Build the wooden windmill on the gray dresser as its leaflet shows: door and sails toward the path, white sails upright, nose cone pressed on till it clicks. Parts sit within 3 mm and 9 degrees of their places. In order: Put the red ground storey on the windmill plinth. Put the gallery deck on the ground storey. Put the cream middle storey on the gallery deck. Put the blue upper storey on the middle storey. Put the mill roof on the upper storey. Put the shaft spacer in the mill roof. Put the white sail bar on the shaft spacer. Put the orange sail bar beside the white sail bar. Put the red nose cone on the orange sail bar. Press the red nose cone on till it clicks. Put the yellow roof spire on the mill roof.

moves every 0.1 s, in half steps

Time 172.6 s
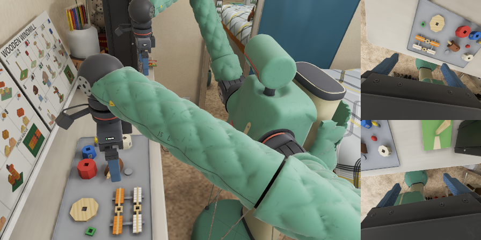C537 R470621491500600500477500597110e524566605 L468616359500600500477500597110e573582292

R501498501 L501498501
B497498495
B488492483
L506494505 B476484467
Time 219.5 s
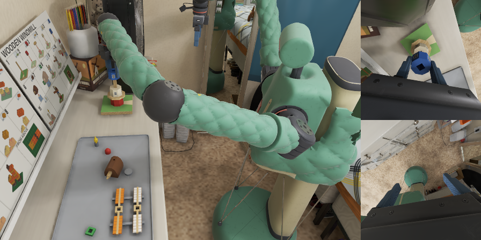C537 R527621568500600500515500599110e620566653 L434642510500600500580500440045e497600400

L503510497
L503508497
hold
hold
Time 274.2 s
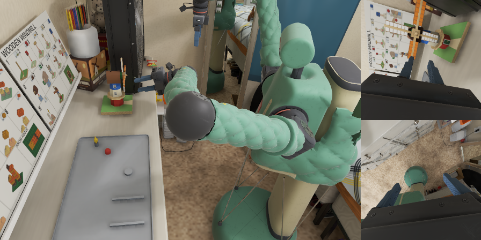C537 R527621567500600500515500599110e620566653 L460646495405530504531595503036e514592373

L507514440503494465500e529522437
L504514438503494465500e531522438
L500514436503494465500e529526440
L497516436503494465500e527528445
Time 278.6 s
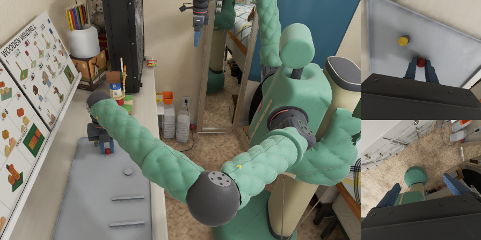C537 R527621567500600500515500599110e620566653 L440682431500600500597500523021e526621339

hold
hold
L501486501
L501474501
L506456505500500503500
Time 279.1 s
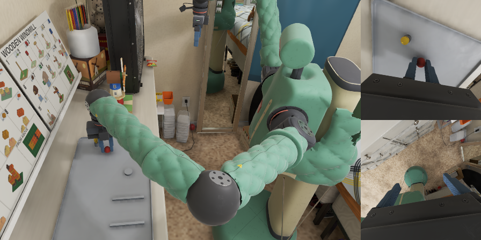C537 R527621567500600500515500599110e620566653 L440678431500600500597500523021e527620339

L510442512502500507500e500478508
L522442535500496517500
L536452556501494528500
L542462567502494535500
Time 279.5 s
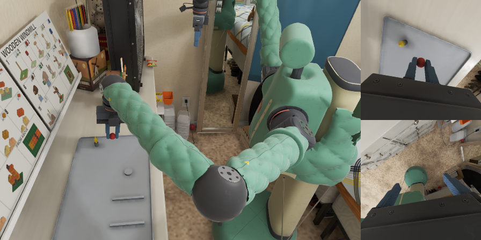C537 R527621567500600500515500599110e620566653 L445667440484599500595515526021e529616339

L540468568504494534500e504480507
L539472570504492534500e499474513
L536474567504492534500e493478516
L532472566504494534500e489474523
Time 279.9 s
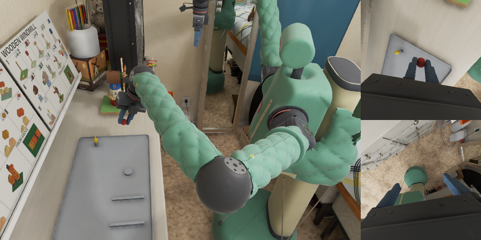C537 R527621567500600500515500599110e620566653 L453662455459591501586539532021e531611340

L529474566504494534500
L527474564502494535500
L524472564502494535500
L519472565502492535500e470466549
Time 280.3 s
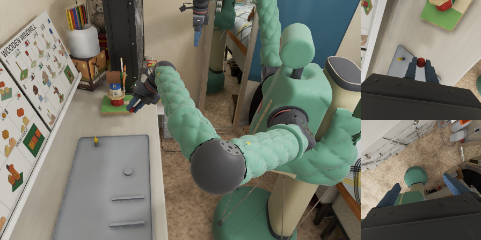C537 R527621567500600500515500599110e620566653 L458656469436577500572559537021e528604346

L516476565502492535500e468462558
L515476563502494535500e464466562
L512476561504494534500e462470566
L509476561502494535500
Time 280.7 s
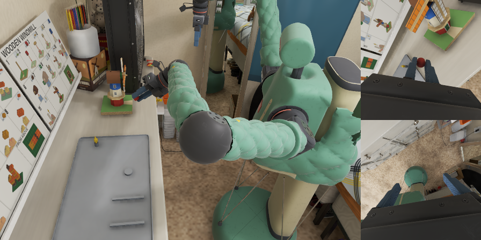C537 R527621568500600500515500599110e620566653 L460652481420560498554573542021e521596360

L505476559502494535500
L502478559502492535500
L499478559502492535500e457478592
L495478558504492537500e460478595
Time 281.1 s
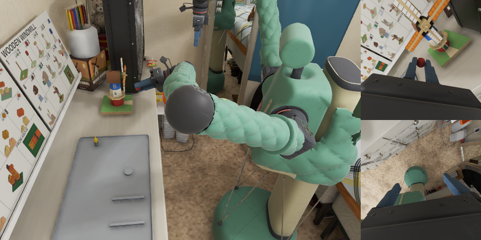C537 R527621568500600500515500599110e620566653 L460647496406534494527584546021e513590378

L493478557504494537500e463484594
L492480555502494535500e465490596
L490482551502492532500e467496593
L483484544502494530500e471500583
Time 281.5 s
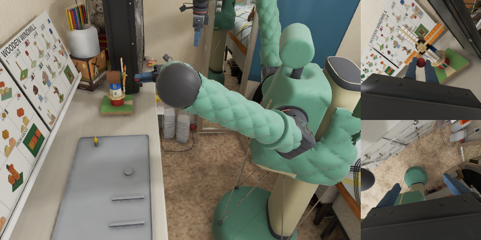C537 R527621568500600500515500599110e620566653 L458643509401509489503587549021e506586398

L477486533502496524500e478504561
L476488516502498516500e485506536
L479494502
L489496497
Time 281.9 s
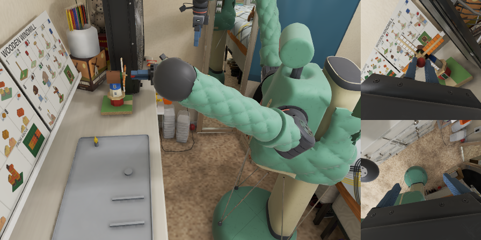C537 R527621568500600500515500599110e620566653 L452642513401500487494587550021e503586406

L497496497500500500500
hold
hold
L503498497
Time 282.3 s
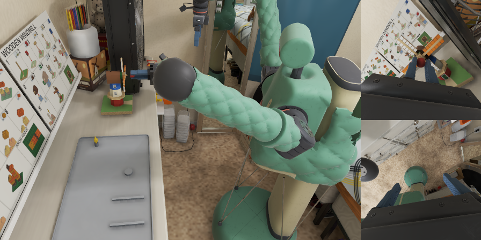C537 R527621568500600500515500599110e620566653 L452642513401500487494587549021e503586406

hold
L503498494
L504498493
L503498494
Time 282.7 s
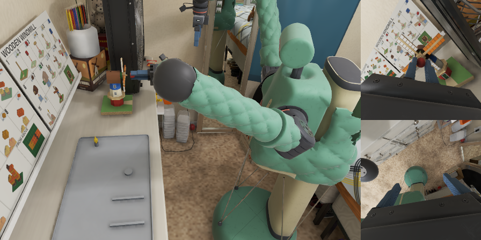C537 R527621568500600500515500599110e620566653 L452642512401500487494587549021e503586406

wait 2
L503498497
hold
L494496497500498500500
L487494496
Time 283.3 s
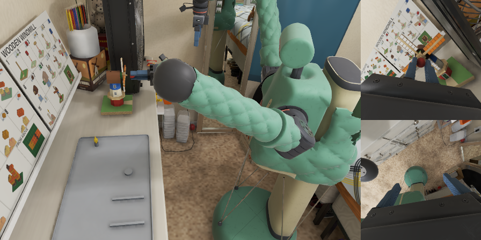C537 R527621568500600500515500599110e620566653 L451642512401500487493587549021e503587406

L484494496
L487496496
L490498496
L493500496
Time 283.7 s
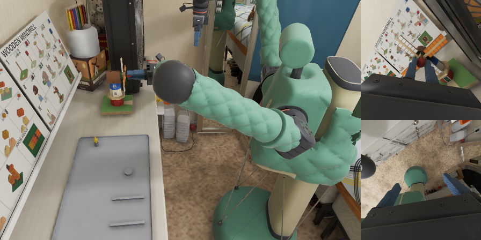C537 R527621568500600500515500599110e620566653 L448642512401500487493587549021e503587405

hold
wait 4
L501496499
hold
hold
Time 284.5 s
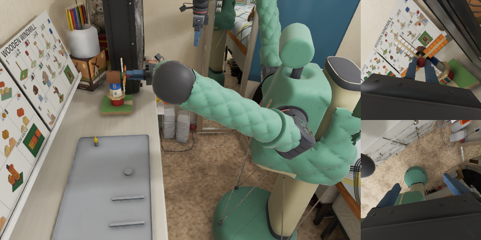C537 R527621568500600500515500599110e620566653 L447642512401500487493587549021e503588405

hold
L503498497500500500511
Le497500509
hold
L501496499
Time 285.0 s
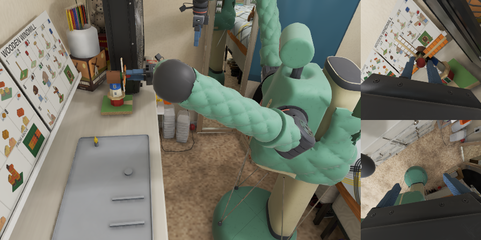C537 R527621568500600500515500599110e620566653 L447642512401500487493587549032e503587405

hold
hold
hold
L513498498
L528496499500500500540
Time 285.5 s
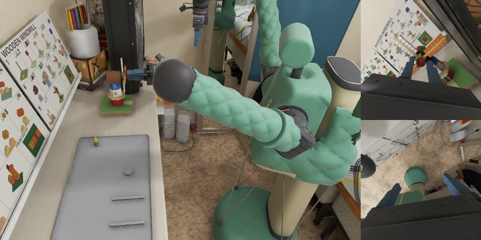C537 R527621568500600500515500599110e620566653 L449642512401500487494587549032e503587405

L550496503501502499540
L561496505503504494540e502496504
L537494499505512486540e508502471
L505492491509518476540e511514433
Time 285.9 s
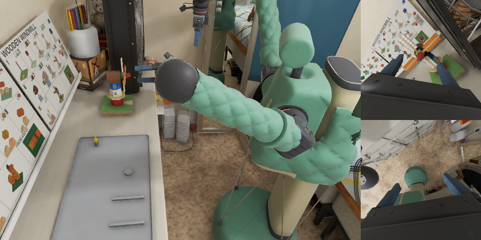C537 R527621568500600500515500599110e620566653 L458641513401508493504586552097e505586403

L487492485510522471523
L481492485510524471500
L481490488509524470500
L483490489508524471500
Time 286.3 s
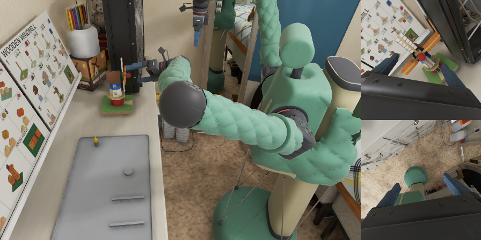C537 R527621567500600500515500599110e620566653 L454640510405530511531578554110e508591384

L484490491509524473500e519528433
L486490489510524471500
L485490486510522471500
L485490486509522473500
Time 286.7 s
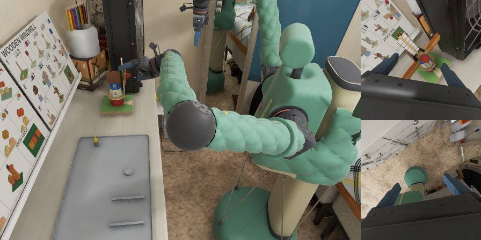C537 R527621568500600500515500599110e620566653 L450639508417548529556565552110e513596370

L484490488509524470500
L487490488509524470500
L487490488510522471500
L487488488510522471500e505526474
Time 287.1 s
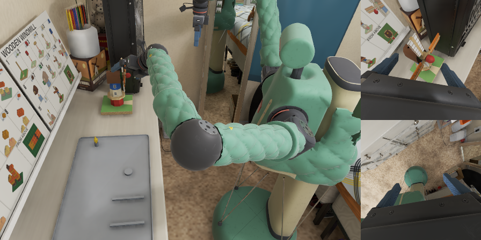C537 R527621568500600500515500599110e620566653 L446637506436562546577546544110e517602360

L488486486509524473500e501528479
L490486488509524473500e492534485
L490486488510522471500
L490486488510522471500
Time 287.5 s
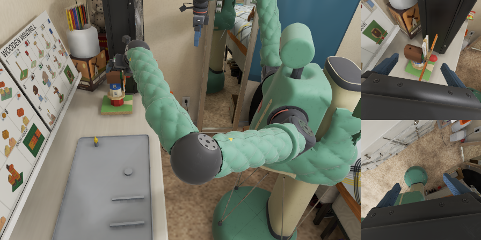C537 R527621568500600500515500599110e620566653 L444634503460569560591525532110e517608356

L490488488509522473500
L490486488509524473500
L491492495508520474500
L493500502506516479500
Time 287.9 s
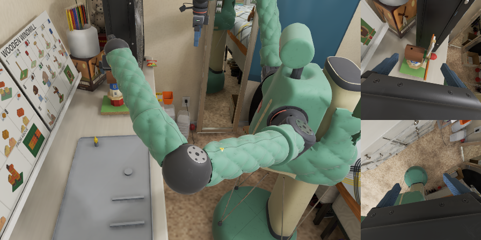C537 R527621567500600500515500599110e620566653 L441633501485571569598504518110e512617356

L496506510504510487500
L498510514501504496500
L502508513501502499500e488502516
Le493500510
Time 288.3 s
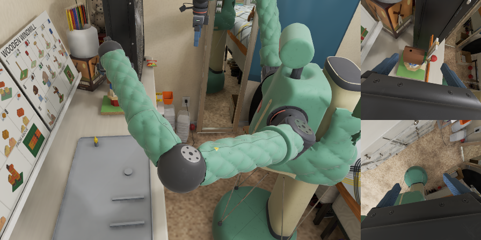C537 R527621568500600500515500599110e620566653 L440635504490570570599500514110e509620359

hold
hold
hold
hold
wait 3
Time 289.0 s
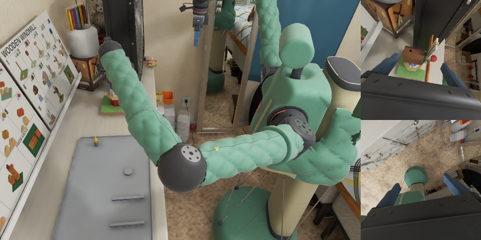C537 R527621568500600500515500599110e620567653 L440635504490570570599500514110e509619359

L503504508
L503512517
L501522525
L499528530
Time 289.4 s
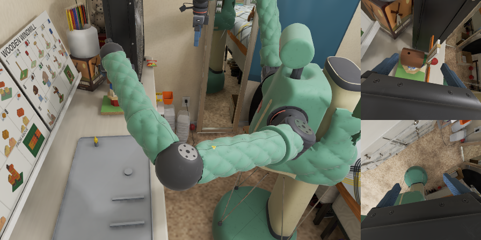C537 R527621568500600500515500599110e620567653 L440639508490571570599500514110e508620361

L499524527
L499516521
L500512514
L502508510
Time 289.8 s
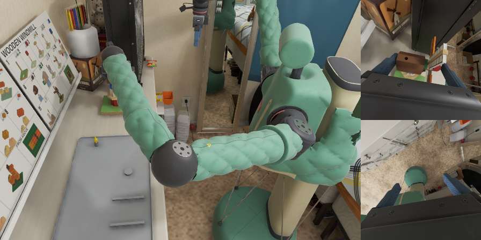C537 R527621568500600500515500599110e620567653 L439644512490571570599500514110e505622364

L502502504
L503500500500500500478
L501498499
L499496499
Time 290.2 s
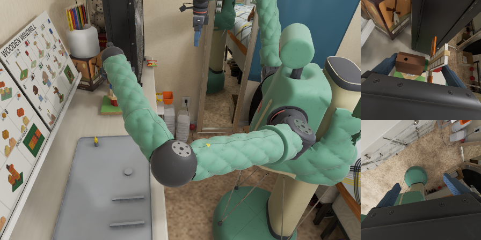C537 R527621568500600500515500599110e620567653 L439644513490571570599500514101e505622364

hold
hold
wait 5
L501496499500500500510
hold
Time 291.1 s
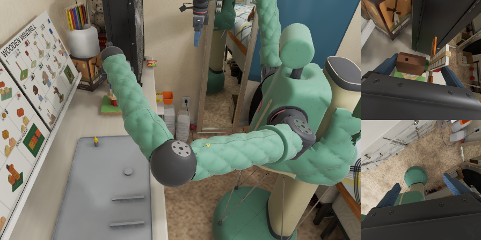C537 R527621568500600500515500599110e620567653 L439644513490571570599500514110e504622365

hold
hold
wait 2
L505490491e500494503
L507480481e504494496
